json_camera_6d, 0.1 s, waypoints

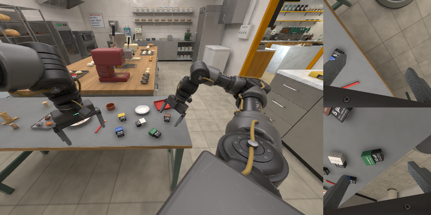R 38 57 624, -45 79 41, 67 60 -43, 110. L -292 97 430, 0 81 59, -69 42 -58, 110. Camera 1392, 0 -81 -59
{"right": {"position": [0.038, 0.057, 0.624], "rotation": [0.587, -0.088, 0.805, 0.674, 0.604, -0.425], "gripper": 0.110}, "left": {"position": [-0.292, 0.097, 0.430], "rotation": [0.719, 0.407, -0.563, -0.695, 0.421, -0.583], "gripper": 0.110}}

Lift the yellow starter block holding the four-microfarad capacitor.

{"right": {"position": [0.015, 0.050, 0.615], "rotation": [0.426, -0.247, 0.870, 0.796, 0.560, -0.230], "gripper": 0.110}, "left": {"position": [-0.292, 0.097, 0.429], "rotation": [0.720, 0.407, -0.562, -0.694, 0.422, -0.583], "gripper": 0.110}}
